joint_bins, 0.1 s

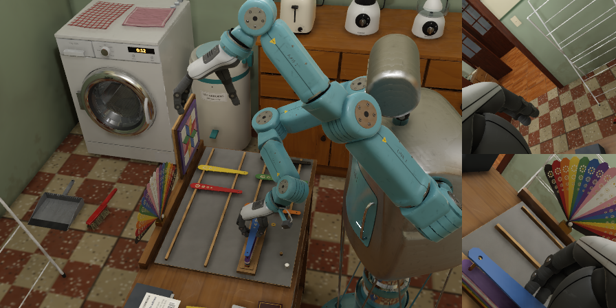R joints 72 19 -94 116 29 -109 112, 428 -64 80, 3 -5 -100, 93 -35 4, 18, tips 16 30 124, 24 62 125, 7 63 125. L joints 142 -13 -48 11 52 -105 22, 534 51 636, 0 0 -100, -100 0 0, 96, tips 15 12 123, 21 -106 124, 4 -106 125. Torso joints 312. Base. Camera 574 944 1225, -7 -77 -63, -99 12 -4

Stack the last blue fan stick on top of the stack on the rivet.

128 128 128 128 128 128 128 8 128 128 128 128 128 128 128 128 128 128 128 128 128 128 128 128 255 128 128 128 128 128 128 128 128 128 128 128 128 128
